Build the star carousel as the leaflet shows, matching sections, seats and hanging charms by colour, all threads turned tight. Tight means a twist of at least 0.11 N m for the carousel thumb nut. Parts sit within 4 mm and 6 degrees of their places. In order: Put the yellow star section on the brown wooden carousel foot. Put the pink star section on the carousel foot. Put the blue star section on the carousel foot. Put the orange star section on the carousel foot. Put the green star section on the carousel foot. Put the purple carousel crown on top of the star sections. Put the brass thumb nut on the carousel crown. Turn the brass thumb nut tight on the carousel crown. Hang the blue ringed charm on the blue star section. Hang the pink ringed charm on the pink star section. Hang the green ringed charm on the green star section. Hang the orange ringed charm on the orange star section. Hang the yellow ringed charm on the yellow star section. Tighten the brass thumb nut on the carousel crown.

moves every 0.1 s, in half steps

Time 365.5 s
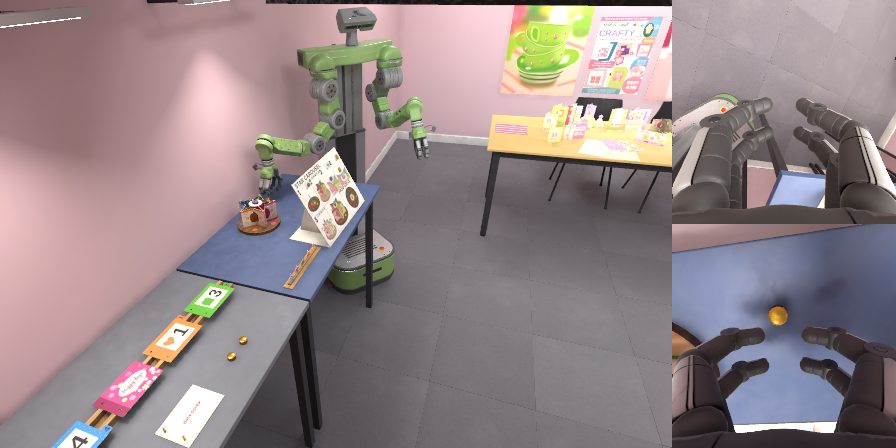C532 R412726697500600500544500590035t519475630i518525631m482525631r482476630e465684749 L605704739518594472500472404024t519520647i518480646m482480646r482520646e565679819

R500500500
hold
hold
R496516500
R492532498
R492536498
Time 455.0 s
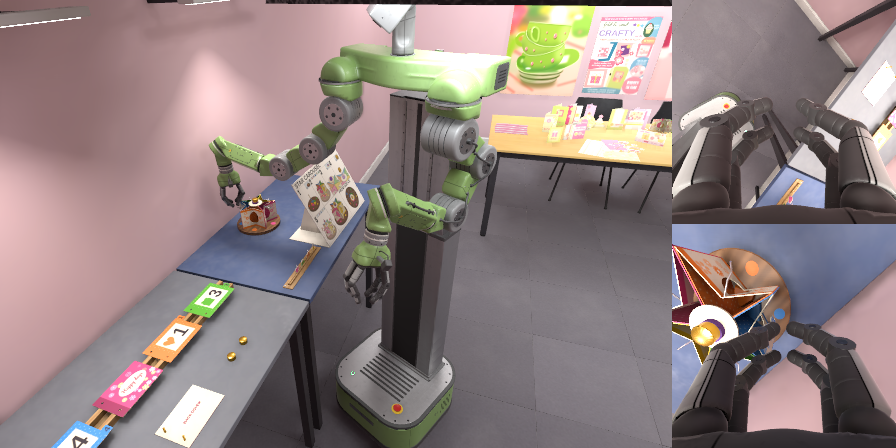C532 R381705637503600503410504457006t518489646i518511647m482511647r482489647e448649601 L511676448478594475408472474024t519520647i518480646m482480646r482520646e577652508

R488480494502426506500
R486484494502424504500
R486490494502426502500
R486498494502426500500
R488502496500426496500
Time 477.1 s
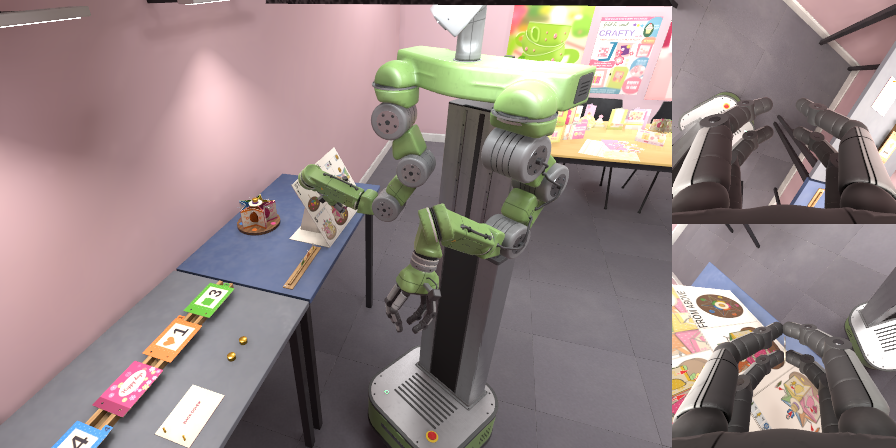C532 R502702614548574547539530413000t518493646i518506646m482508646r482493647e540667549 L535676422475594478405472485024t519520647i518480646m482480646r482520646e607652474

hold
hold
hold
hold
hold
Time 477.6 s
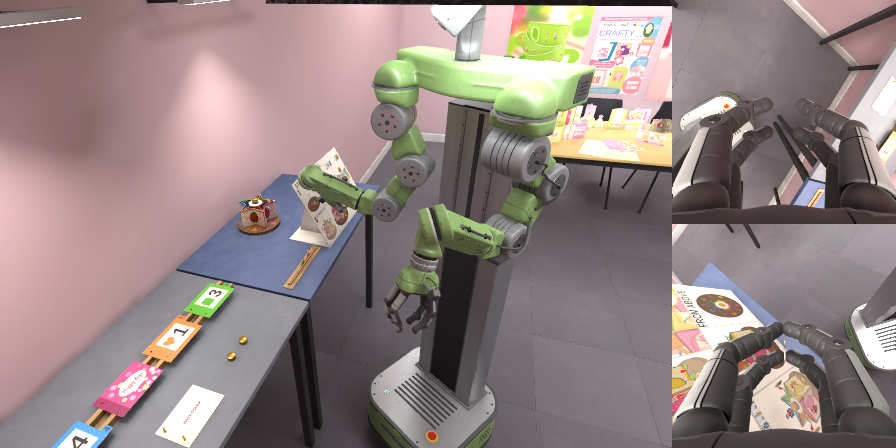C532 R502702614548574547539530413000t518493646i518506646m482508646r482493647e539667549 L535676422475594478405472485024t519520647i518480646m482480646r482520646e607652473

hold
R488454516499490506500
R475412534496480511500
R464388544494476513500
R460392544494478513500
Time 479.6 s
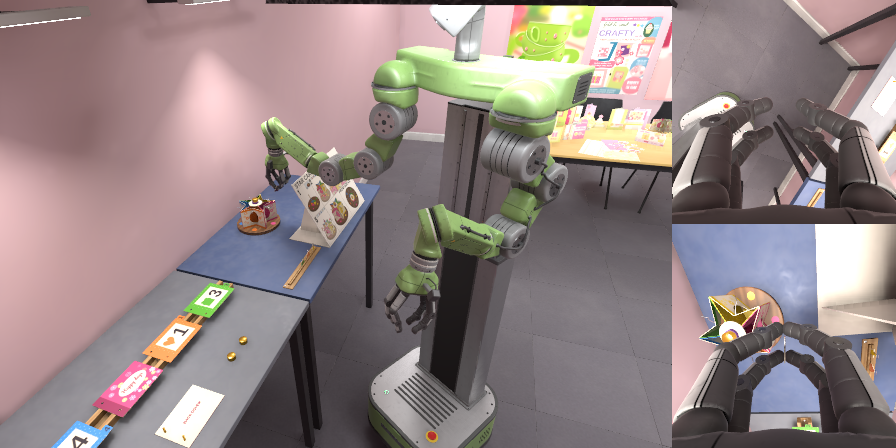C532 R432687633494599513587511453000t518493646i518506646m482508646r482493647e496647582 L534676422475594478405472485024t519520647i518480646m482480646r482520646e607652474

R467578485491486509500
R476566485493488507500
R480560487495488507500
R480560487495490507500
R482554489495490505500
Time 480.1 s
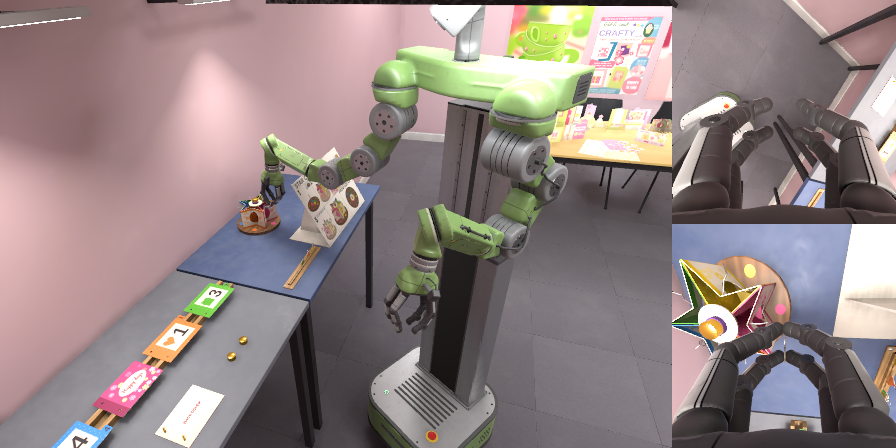C532 R425703630488599506591513462000t518493646i518506646m482508646r482493647e495651582 L534676422475594478405472485024t519520647i518480646m482480646r482520646e607652474

R491536491
hold
hold
R504498497500500502500
hold
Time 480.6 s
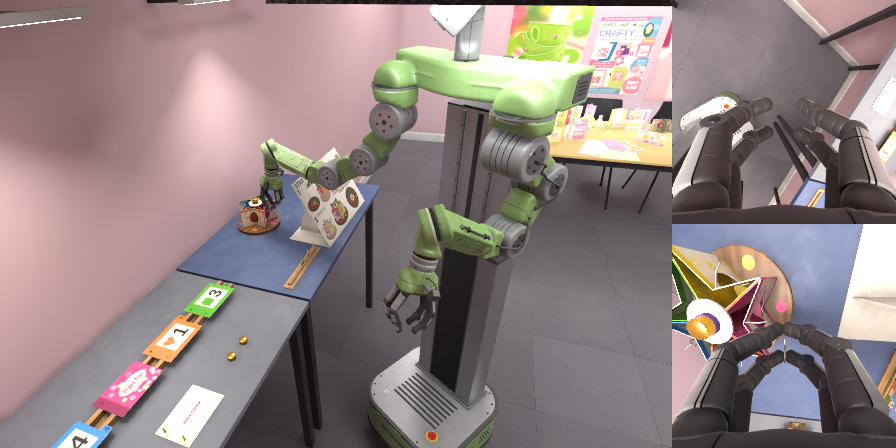C532 R424707629487599505592514463000t518493646i518506646m482508646r482493647e495651582 L534676422475594478405472485024t519520647i518480646m482480646r482520646e607652474

hold
hold
R502504512
R501508522500502500500
R501508522
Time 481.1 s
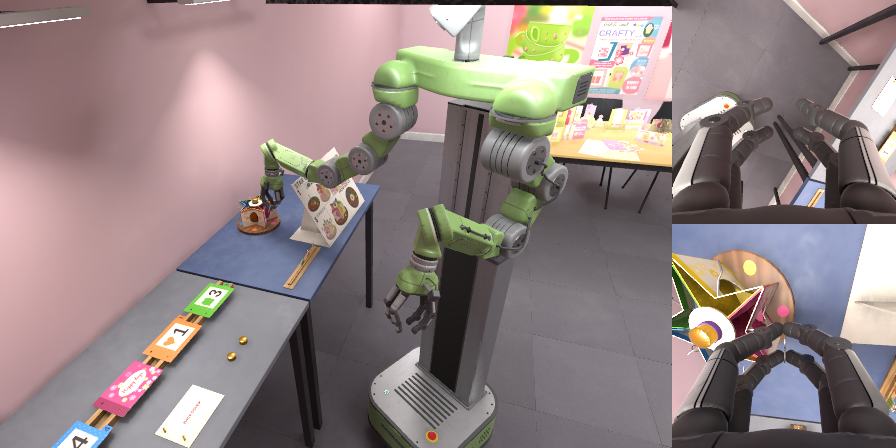C532 R424708632487599505592514463000t518493646i518506646m482508646r482493647e494650583 L534676422475594478405472485024t519520647i518480646m482480646r482520646e607652474

R498508516
R496506511
R493506507
R492504503
R492504503
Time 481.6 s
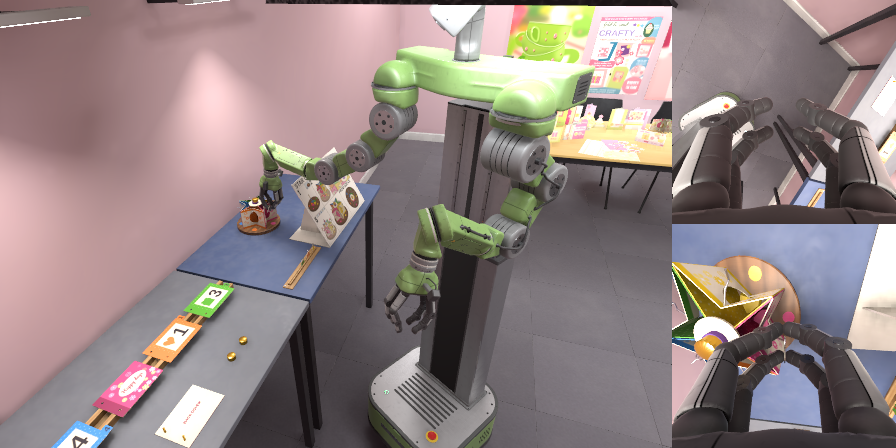C532 R422710634487599505592513462000t518493646i518506646m482508646r482493647e492648585 L534676422475594478405472485024t519520647i518480646m482480646r482520646e607652474

hold
R500498500
hold
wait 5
Ri500498499m500496499
R504496499t500499500i500501500m500499499r500501499
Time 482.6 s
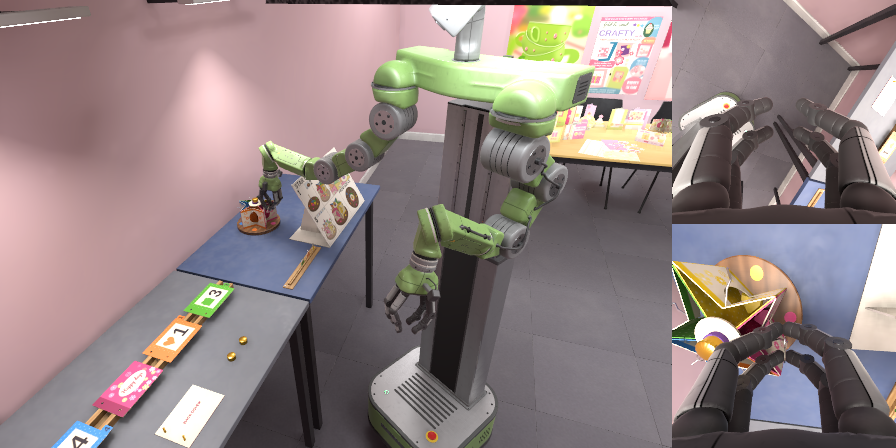C532 R421710635487599505592514462000t518493646i518506646m482508646r482493647e491647585 L534676422475594478405472485024t519520647i518480646m482480646r482520646e607652474

Rt500497501i500504501m500502500r500497500
Rt500497501i500504501m500503500r500496500
Rr500496500
hold
Rt500499500r500499500
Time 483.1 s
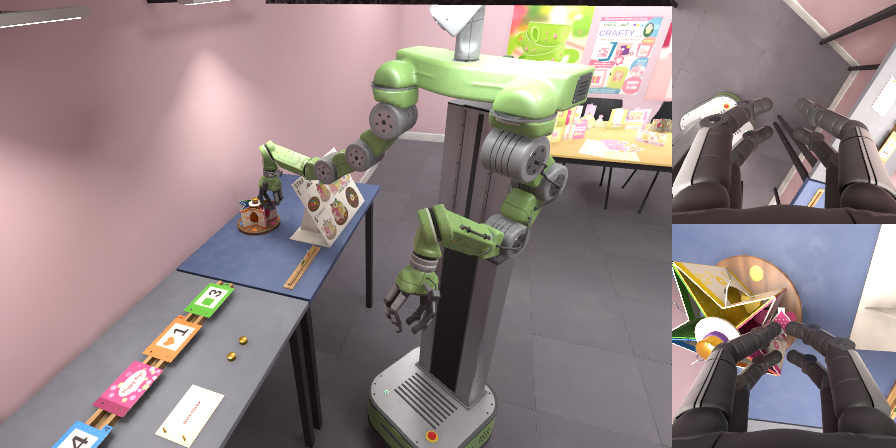C532 R421710635487599505592514462004t518490647i518510647m482511646r482489647e491647585 L534676422475594478405472485024t519520647i518480646m482480646r482520646e607652474

R504498497
hold
R504496497
R504492499
R506490499
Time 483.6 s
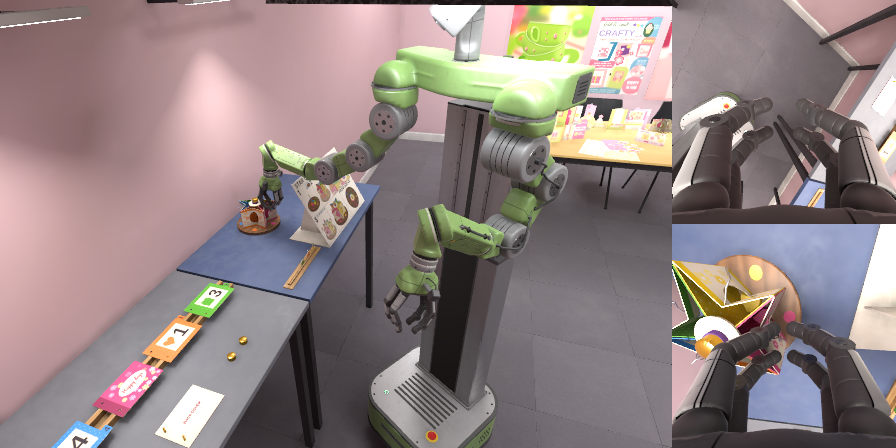C532 R421710634487599505592514462005t518489647i518510647m482511646r482489647e492648585 L534676422475594478405472485024t519520647i518480646m482480646r482520646e607652474

R508484499
R512478496
R515474494504486501500
R520474487508458501500
R524478484512436498500
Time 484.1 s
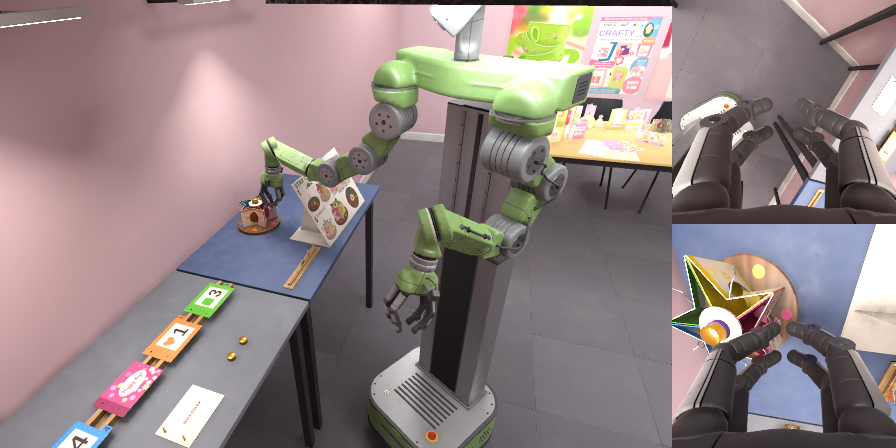C532 R424705633486599506596515475005t518489647i518510647m482511646r482489647e495650583 L534676422475594478405472485024t519520647i518480646m482480646r482520646e607652474

R522484487513426494500
R521490489511424492500
R517496491509426493500
R514502496509426491500
R512506498506426489500
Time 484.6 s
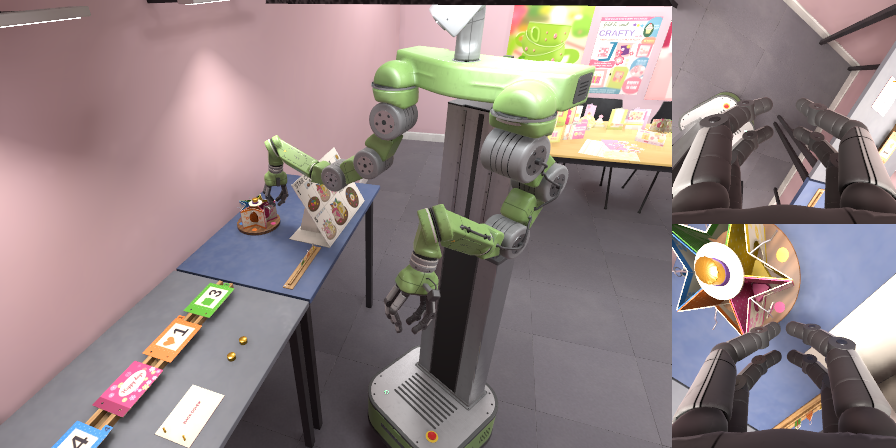C532 R429703631487599507591509540005t518489647i518510647m482511646r482489647e498652581 L534676422475594478405472485024t519520647i518480646m482480646r482520646e607652474

R508506499504426489500
R506510501502426490500
R504514501500428490500
R505520503499436490500
R503530504499452494500
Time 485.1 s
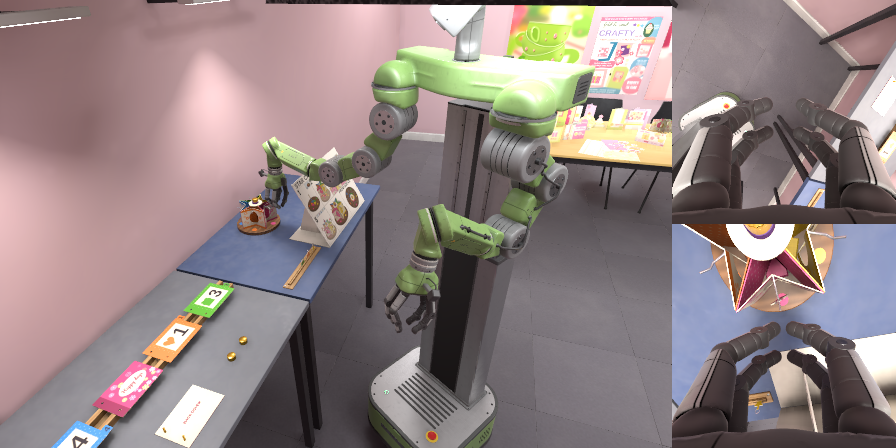C532 R430707631494600502550501587005t518489647i518510647m482511646r482489647e495648583 L534676422475594478405472485024t519520647i518480646m482480646r482520646e607652474

R502540502500472498500
R502546500500488498500
R502542500
R500528500
R502512500
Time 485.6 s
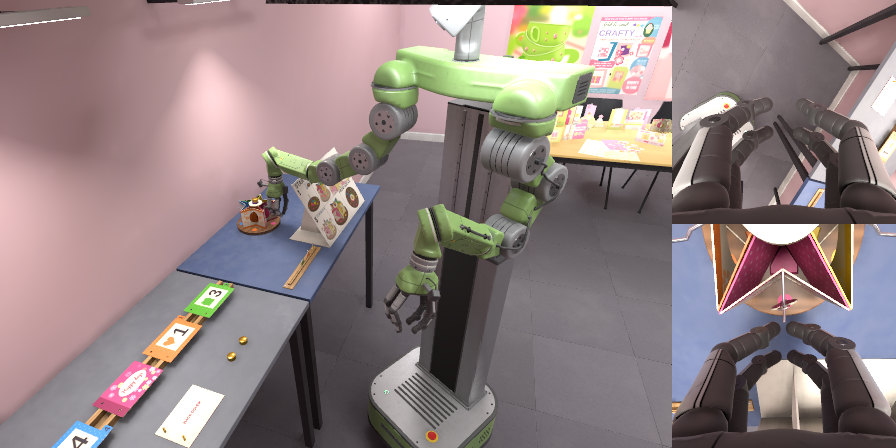C532 R430718631496600501538501592005t518489647i518510647m482511646r482489647e494648584 L534676422475594478405472485024t519520647i518480646m482480646r482520646e607652474

hold
hold
R494498503502500502500t500505500i500495500m500495500r500505500
R487498508
R483498509t500505500i500495500r500505500
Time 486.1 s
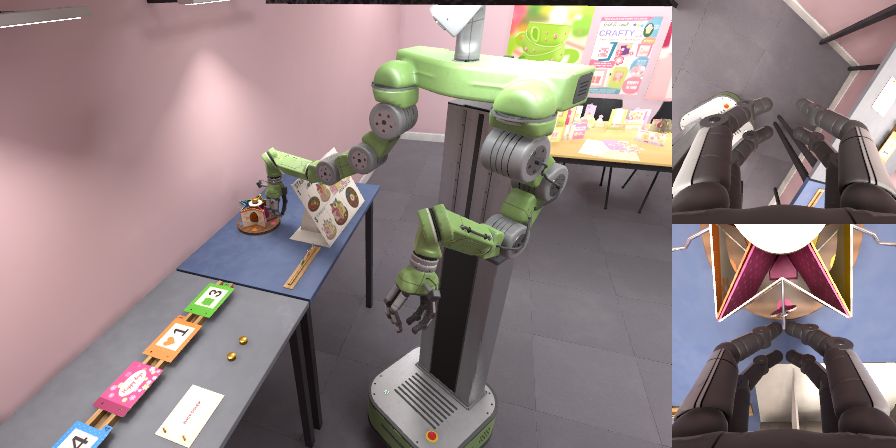C532 R428718632495600502538500592000t518492647i518508647m482508647r482492647e492648585 L534676422475594478405472485024t519520647i518480646m482480646r482520646e607652474

R487498506t500501499i500498499m500498499r500502499
R489498506t500505498i500492497m500493497r500507497
R493498505i500493497m500494497r500506497
R496496503m500495498r500506498
Rt500506498i500492497m500493497r500507497
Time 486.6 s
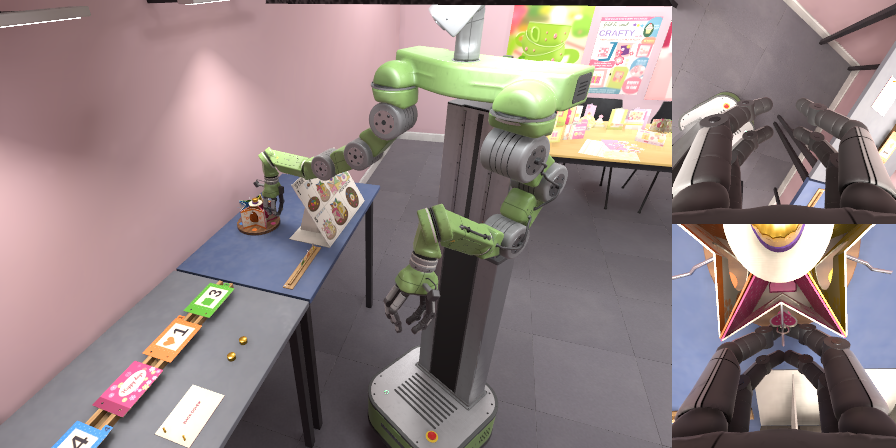C532 R425718634495600502538500592000t518494647i518506647m482506646r482494646e489644587 L534676422475594478405472485024t519520647i518480646m482480646r482520646e607652474

R506498497t500506497i500491496m500492497r500509496
R510498497
R512498496
R512498496
R519500491
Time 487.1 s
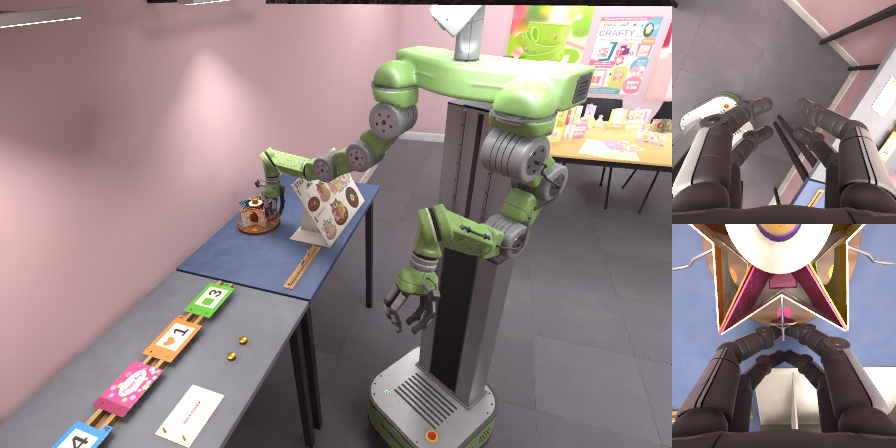C532 R426718633495600502538500592000t518494646i518506647m482506646r482494646e491646586 L534676422475594478405472485024t519520647i518480646m482480646r482520646e607652474

R523496491
R519498493
hold
R504498499
hold
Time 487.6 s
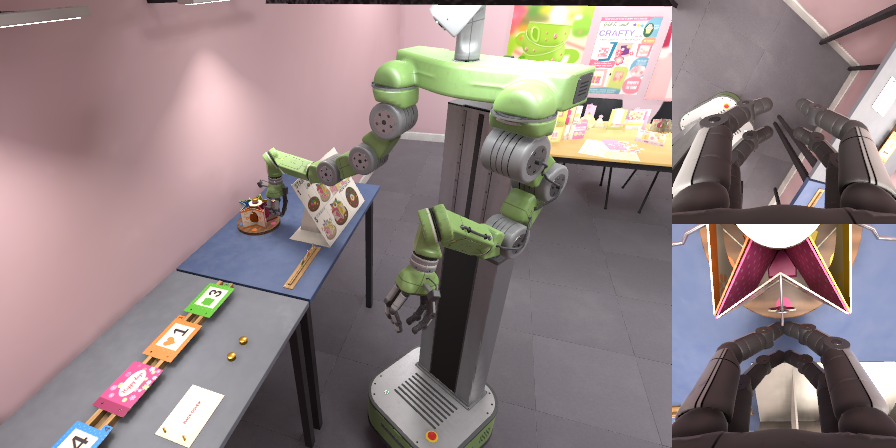C532 R429718632495600502538500592000t518494646i518506647m482506646r482494646e494649584 L534676422475594478405472485024t519520647i518480646m482480646r482520646e607652474

hold
R513470494505514503500
R528442488509528505500t500502499i500496498m500496498r500504498
R536430483509534505500t500495499i500503499m500504499r500496499
R534430485509534505500t500491500i500509500m500509500r500491500
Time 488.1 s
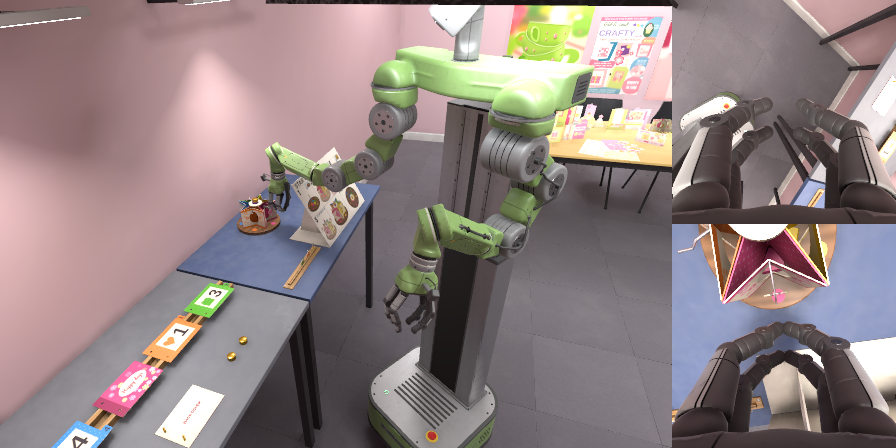C532 R433709630493599508552497585000t518493646i518506646m482507646r482493646e499653579 L534676422475594478405472485024t519520647i518480646m482480646r482520646e607652474

R528436496511540508500i500509500
R517448506514544514500
R504486514514542514500
R496522517513536508500i500501500
R496526511509522503500
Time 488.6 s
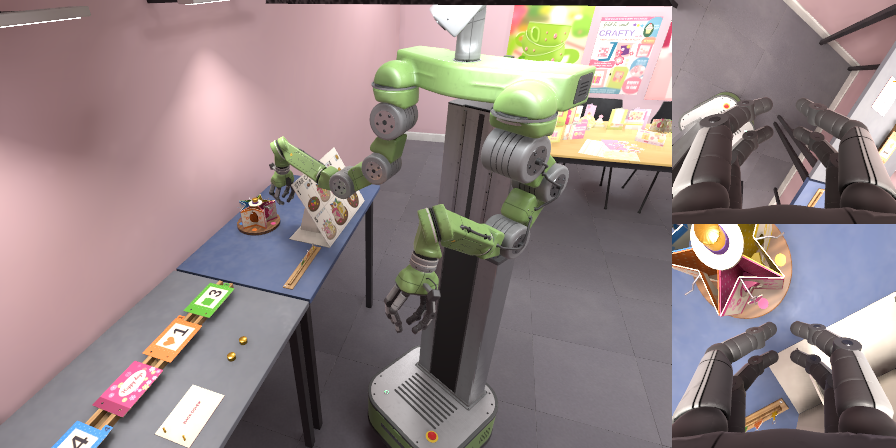C532 R436702632489597522579495562014t518485646i518515646m482515646r482485646e504657574 L534676422475594478405472485024t519520647i518480646m482480646r482520646e607652474

hold
R502498500500500502500
R504498497
hold
hold
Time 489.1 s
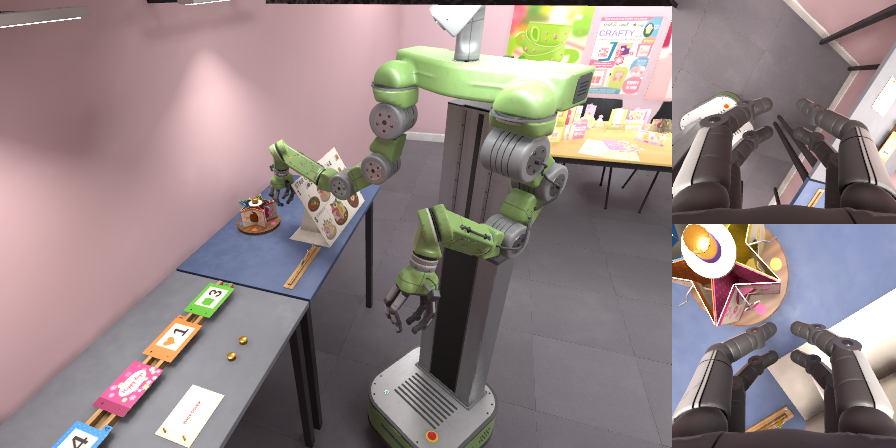C532 R435703632489596524581495559014t518485646i518515646m482515646r482485646e505658574 L534676422475594478405472485024t519520647i518480646m482480646r482520646e607652474

hold
R502500502
hold
hold
hold
B503502504
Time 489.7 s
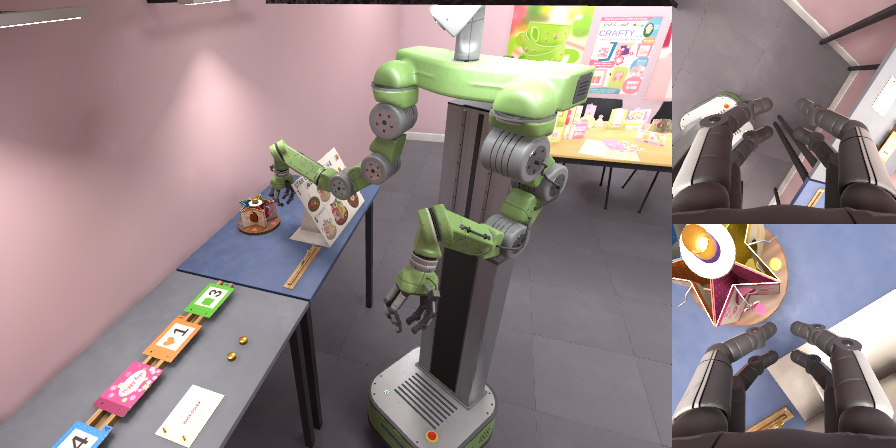C532 R435703633489596524581495559014t518485646i518515646m482515646r482485646e505658574 L534676422475594478405472485024t519520647i518480646m482480646r482520646e607652474

B510506516
B520511534
B530517551
B537522562
B541525568
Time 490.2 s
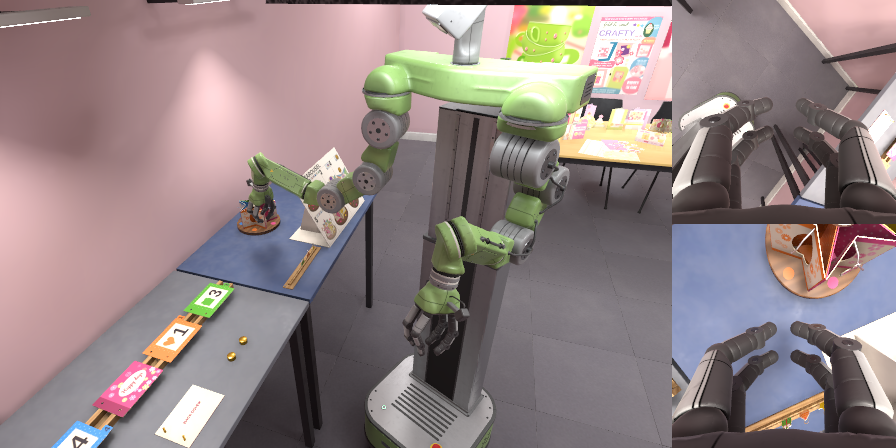C532 R415704594485597521570495571014t518485646i518515646m482515646r482485646e494658551 L545676401479594474409472471024t519520647i518480646m482480646r482520646e608652465

B540525569
B536522563
B529518551
B521512536
B510506518
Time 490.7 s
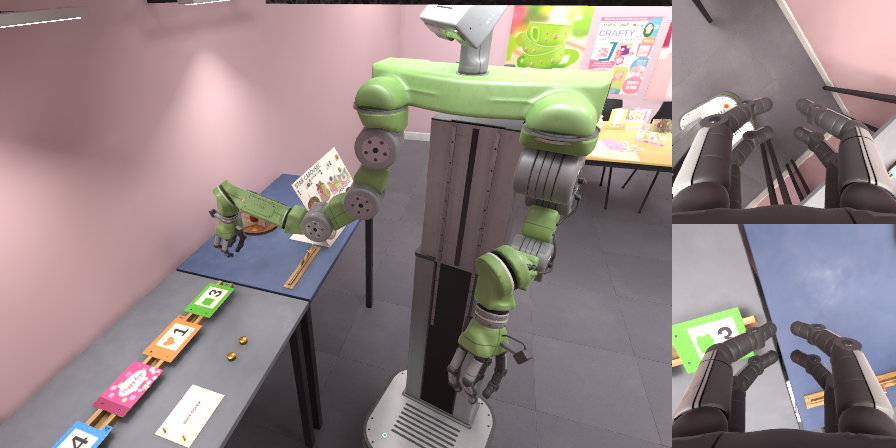C532 R399703542481596519556494583014t518485646i518515646m482515646r482485646e483658513 L562677377484595472416472454024t519520647i518480646m482480646r482520646e613652452

hold
hold
hold
hold
hold
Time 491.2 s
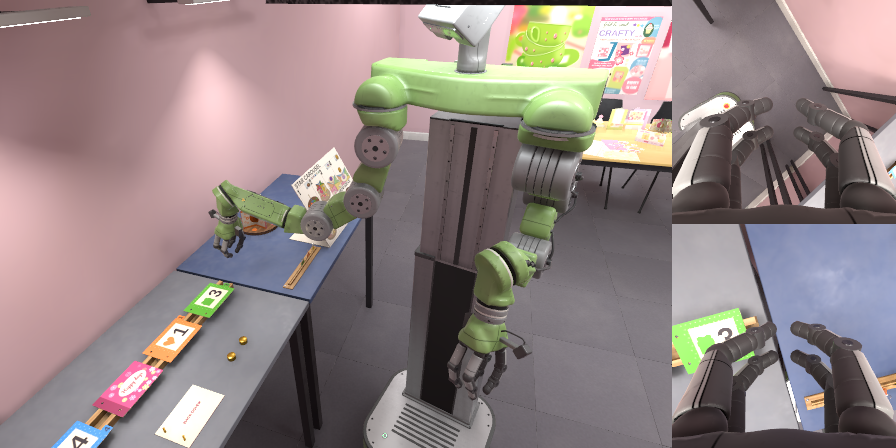C532 R398704544481597518556495583014t518485646i518515646m482515646r482485646e483658511 L562676379484594471416472454024t519520647i518480646m482480646r482520646e613652451

R503496493
hold
hold
hold
R544510527491524515500
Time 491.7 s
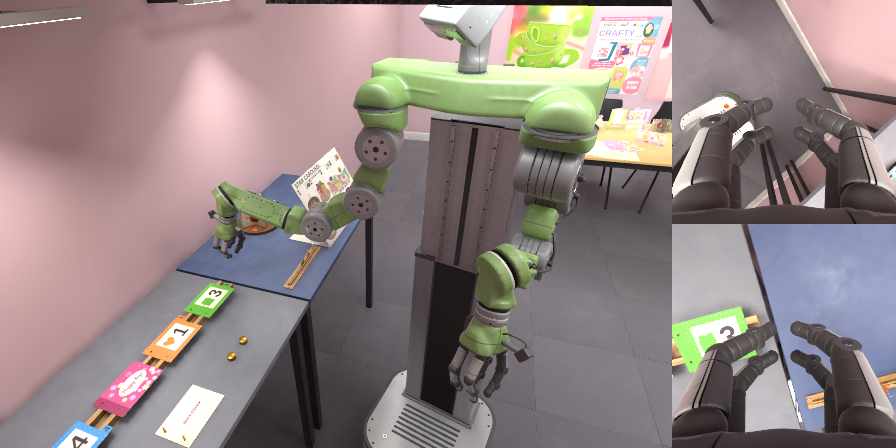C532 R398703543481596518557496582014t518485646i518515646m482515646r482485646e483658511 L562676378484594471416472454024t519520647i518480646m482480646r482520646e613652451

R584520547486550530500
R609528546491564527500
R606526531501566516500
R597530517513564505500
R584532506525560497500
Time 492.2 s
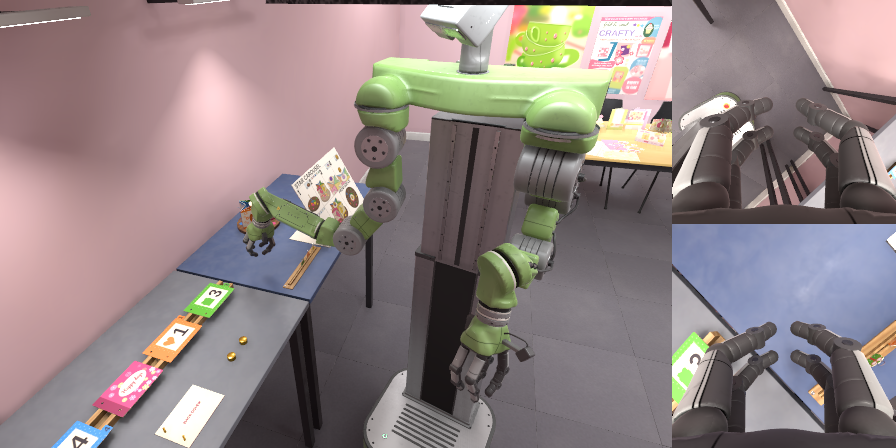C532 R424711552478592531591508540014t518485646i518515646m482515646r482485646e506669507 L563676378484594471416472454024t519520647i518480646m482480646r482520646e613652451

R571530500534556490500
R566530497541552488500
R560528494545548488500
R559528491549544489500
R555524490555540490500
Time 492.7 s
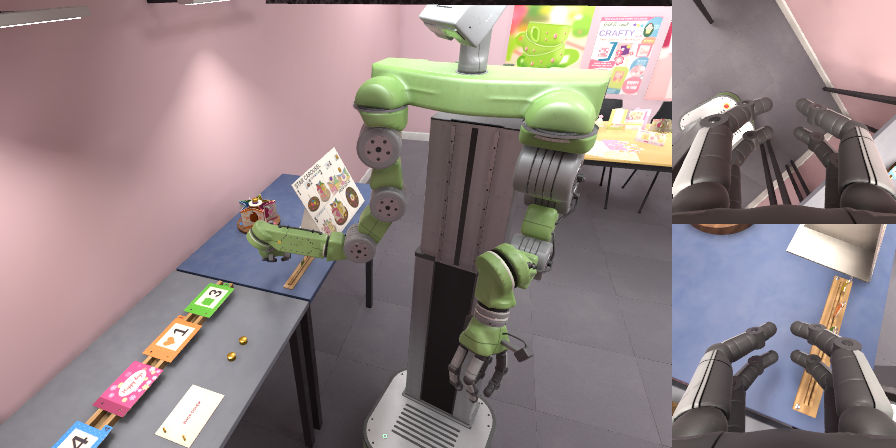C532 R441718552507573568600493498014t518485646i518515646m482515646r482485646e513672501 L562676378484594471416472454024t519520647i518480646m482480646r482520646e613652451

R555526490557536491500
R551524490558532493500
R549526491560530494500
R547526491562526494500
R544522492560522494500
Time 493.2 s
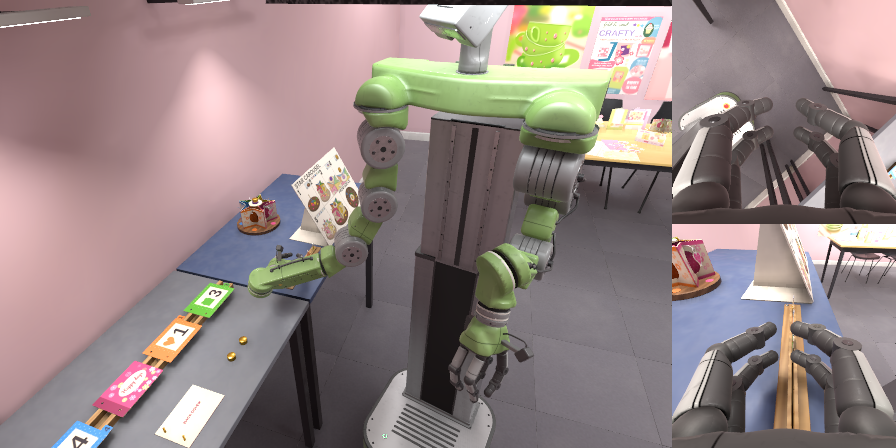C532 R454723550531528591595497468014t518485646i518515646m482515646r482485646e505672498 L562676378484594471416472454024t519520647i518480646m482480646r482520646e613652451

R529512496540512496500
R513504498515504499500
hold
R504498501
hold
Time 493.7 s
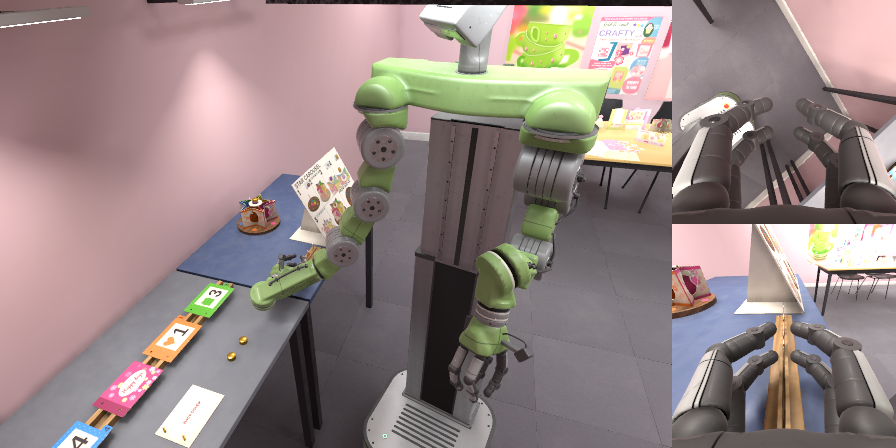C532 R456724550535517592594500465014t518485646i518515646m482515646r482485646e499671497 L562676378484594471416472454024t519520647i518480646m482480646r482520646e613652451

hold
R504506509
R507512516
R508514520
R508512520500502500500
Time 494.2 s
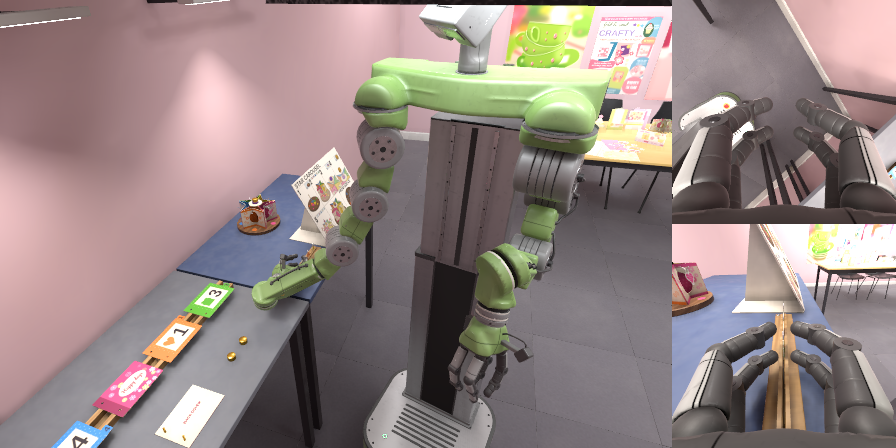C532 R457726553535517592594500465014t518485646i518515646m482515646r482485646e499671498 L562676378484594471416472454024t519520647i518480646m482480646r482520646e613652451

R508508520
R510504520
R511500518
R509500516
R506500511
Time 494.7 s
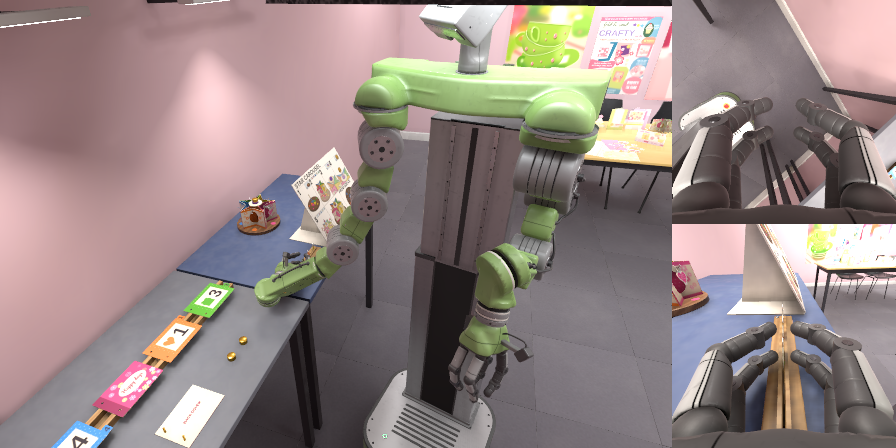C532 R459727557536517592593500464014t518485646i518515646m482515646r482485646e499672499 L562676378484594471416472454024t519520647i518480646m482480646r482520646e613652451

hold
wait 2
Rt500505500i500495500m500496500r500504500
hold
Rm500496500r500504500
Rt500505500i500495500m500496500r500504500
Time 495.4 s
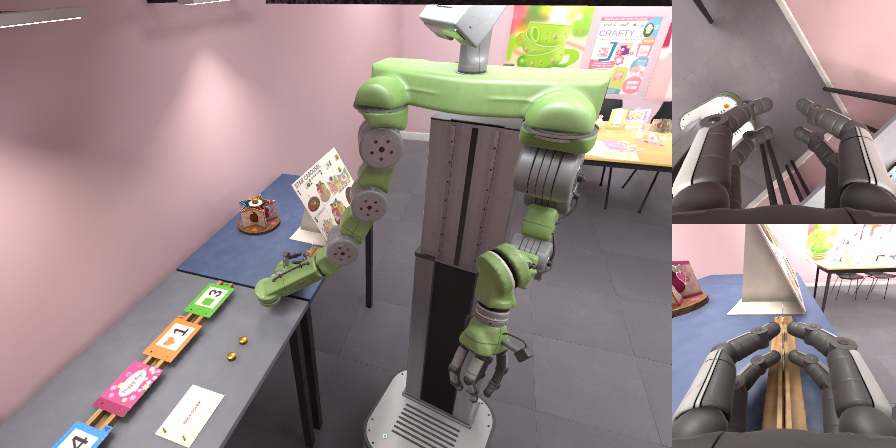C532 R459728558535517592593500464005t518490646i518511647m482512646r482488646e499672499 L562676378484594471416472454024t519520647i518480646m482480646r482520646e613652451

Rt500505500i500495500m500496500r500504500
Ri500495500m500496500r500504500
Rt500504500i500496500m500495500r500505500
Rm500495500r500505500
Rt500503498i500494497m500496498r500504498
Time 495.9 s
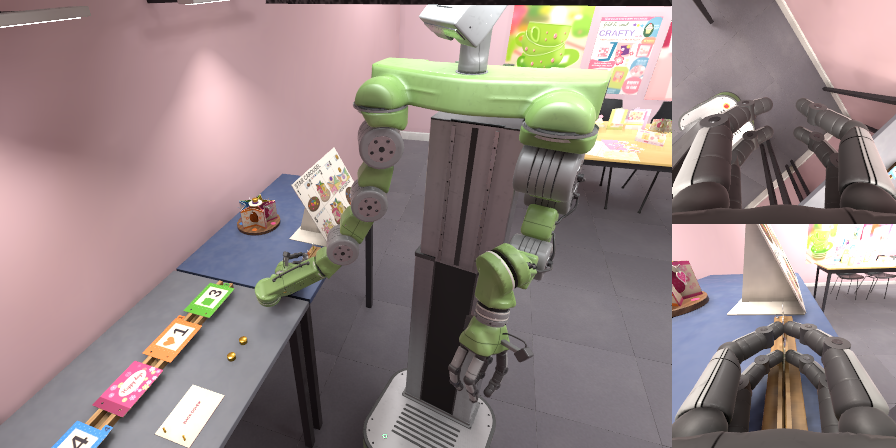C532 R459728558535517592593500464000t518494647i518507648m482507647r482492647e499672499 L562676378484594471416472454024t519520647i518480646m482480646r482520646e613652451

Rt500503498r500504497
hold
hold
hold
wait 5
R502478500i500496498
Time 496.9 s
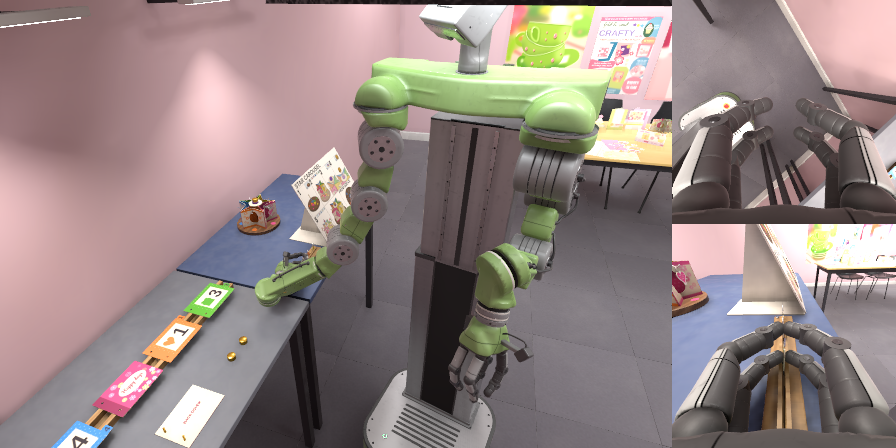C532 R459728558535517592593500464000t518494647i518506646m482507646r482492646e499672499 L562676378484594471416472454024t519520647i518480646m482480646r482520646e613652451

R506454503500500502500
R518432510498502508500t500502499
R533422517500504512500
R548410524498506518500
R558404528497508524500
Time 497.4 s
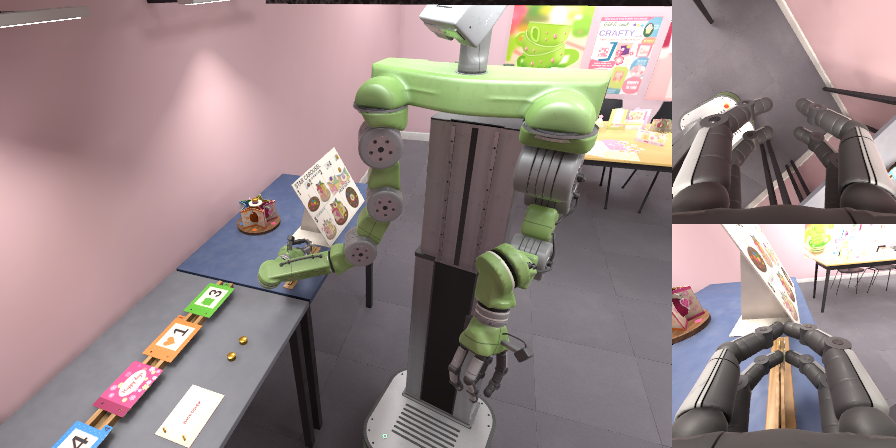C532 R464711561536522591592507462000t518494647i518507646m482507646r482493646e515673500 L562676378484594471416472454024t519520647i518480646m482480646r482520646e613652451

R566404527498512530500
R571408524498514532500
R577412521497514536500
R584418519496516540500
R593426514496518542500
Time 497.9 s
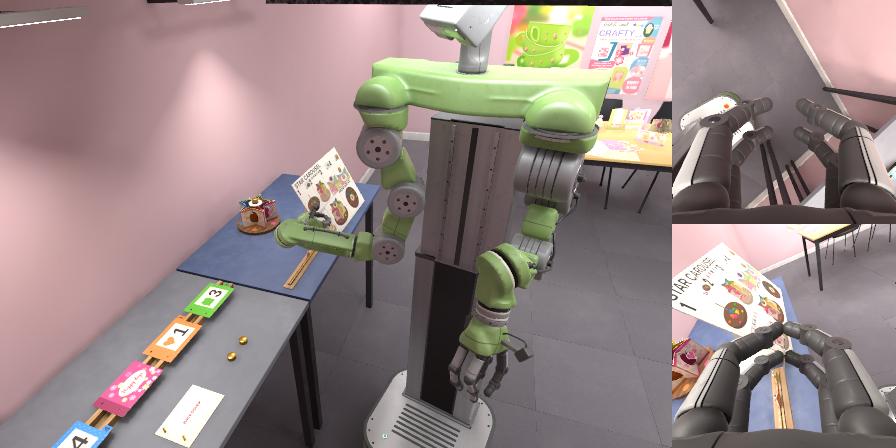C532 R483689566536538585582532452000t518494647i518506646m482507646r482493646e535671497 L562676378484594471416472454024t519520647i518480646m482480646r482520646e613652451

R598432509493520544500
R593442506492518539500
R585452502494518531500
R571462500495514524500
R557470501497512518500
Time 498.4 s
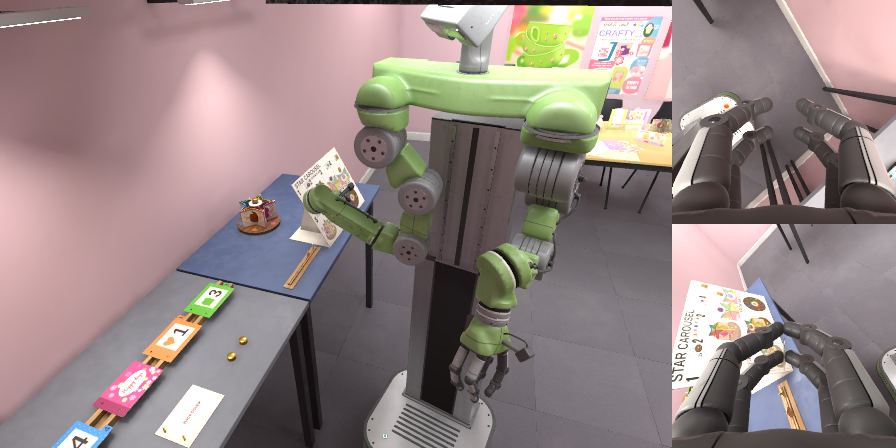C532 R505675567533554577560551439000t518494647i518506646m482507646r482493646e550666488 L562676378484594471416472454024t519520647i518480646m482480646r482520646e613652451

R533484500i500496498
R512494500
hold
hold
hold
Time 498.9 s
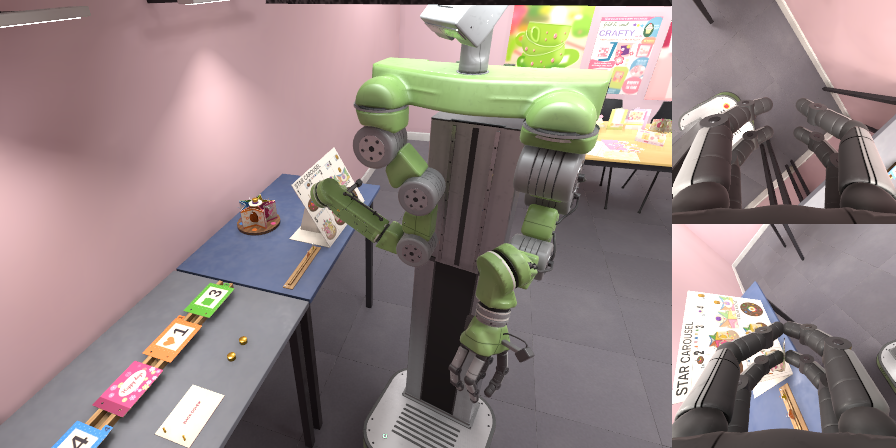C532 R509673567533556576556553437000t518494646i518507646m482507646r482493646e552665485 L562676378484594471416472454024t519520647i518480646m482480646r482520646e613652451

hold
R500500502
hold
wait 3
B499499500
B499497499
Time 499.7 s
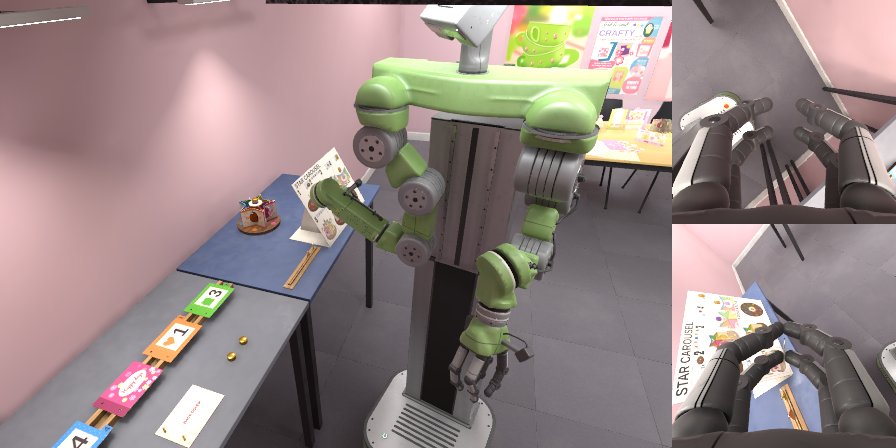C532 R509673567533556576556553437000t518494646i518507646m482507646r482493646e552665485 L562676378484594471416472454024t519520647i518480646m482480646r482520646e613652451

B498496498
R500502502 B497494497
B496493497
B496492497
B495492496
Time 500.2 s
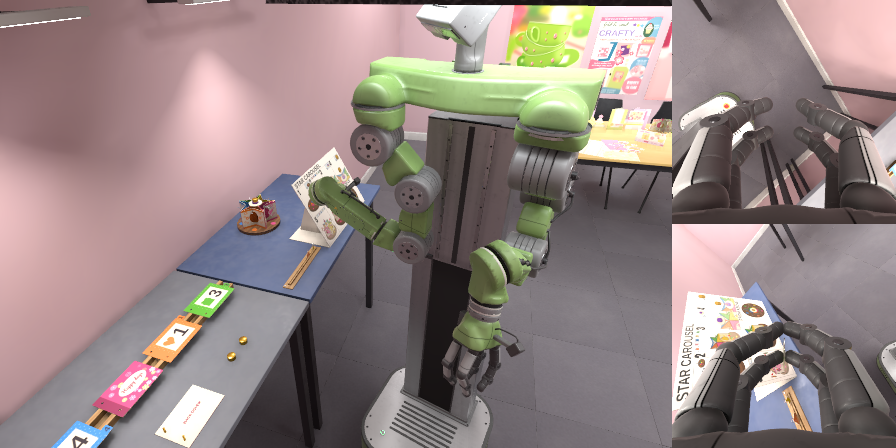C532 R508674571534556576556553436000t518494646i518507646m482507646r482493646e550665489 L559676382484594471415472455024t519520647i518480646m482480646r482520646e611652453

B495491496
B495490496
B495490496
B495491496
B495491496
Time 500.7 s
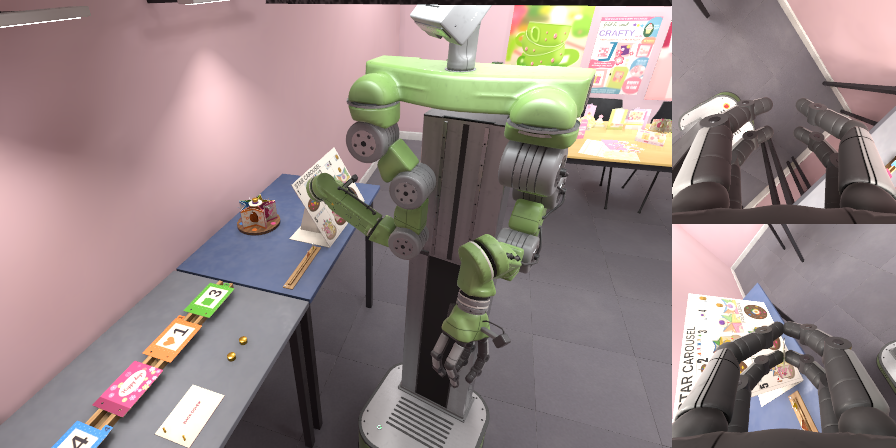C532 R506674577535556575555553435000t518494646i518507646m482507646r482493646e547665494 L555676387483594472415472456024t519520647i518480646m482480646r482520646e608652458

B495492496
Ri500497499 B496493496
B497494497
B497494498
Rt500502498i500497498
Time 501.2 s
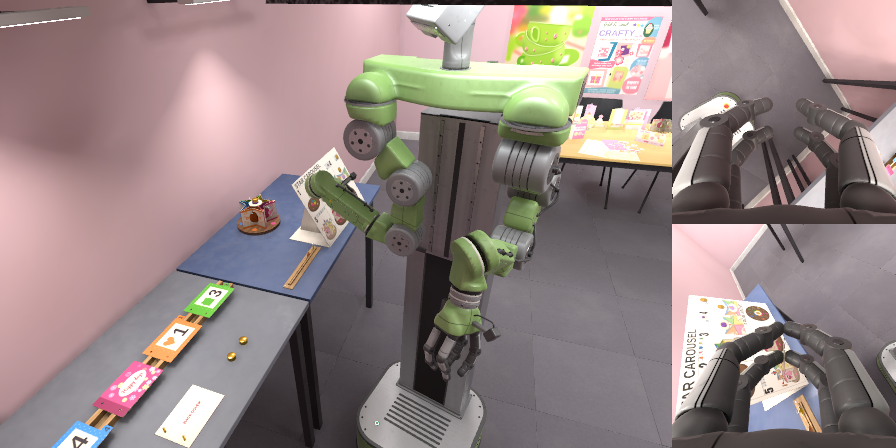C532 R506674582536556575554553435000t518494646i518507646m482507646r482493646e545665498 L552676391483594472414472457024t519520647i518480646m482480646r482520646e606652461

B499498499
hold
B499498499
B499498499
B498496499
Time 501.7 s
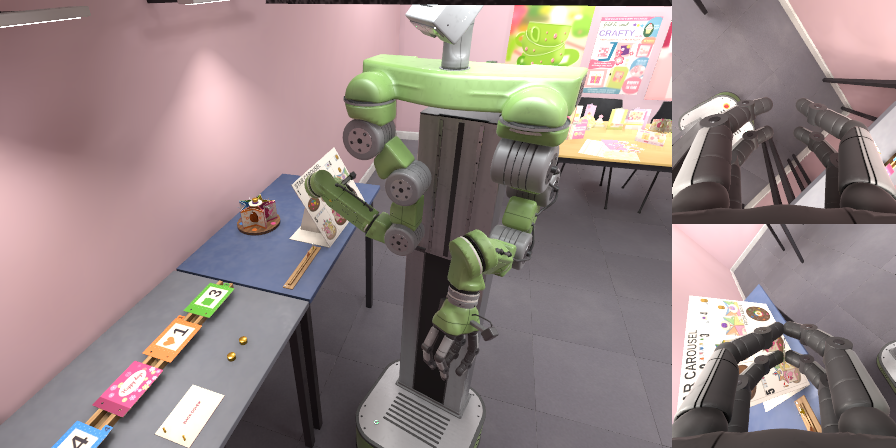C532 R505674582536556575554553435000t518494645i518507646m482507646r482493646e545665499 L551676391483594472414472458024t519520647i518480646m482480646r482520646e605652462

B497495498
B496493497
Ri500496499 B496493496
B496492497
B495491496
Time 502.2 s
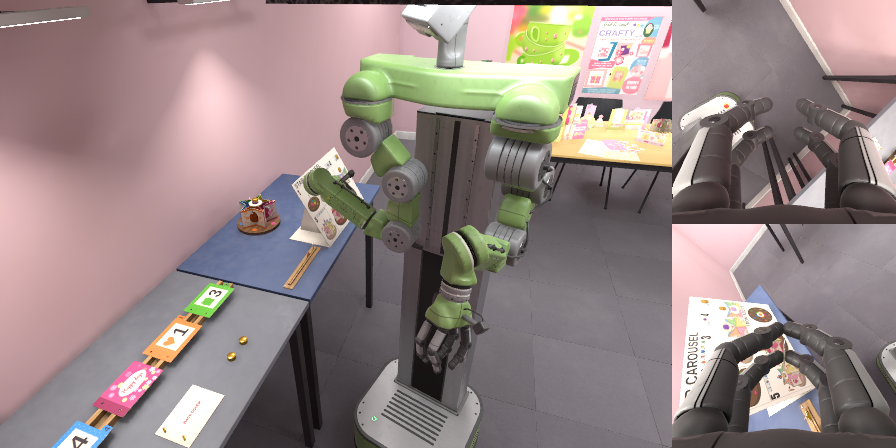C532 R504674587537556574553553434000t518493645i518506646m482507646r482493646e543665502 L548676395483594472414472459024t519520647i518480646m482480646r482520646e603652465

B495491496
B495491496
B495491496
B495490496
B495491496
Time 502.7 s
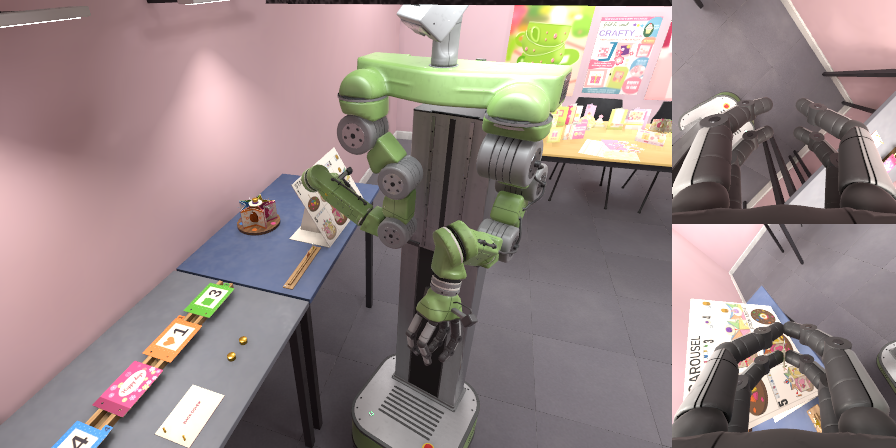C532 R503674593538556574552553433000t518493646i518506646m482507646r482493646e541665508 L544676401482594472413472460024t519520647i518480646m482480646r482520646e600652470

B496492497
B496493497
B497494497
B497496498
B498498499
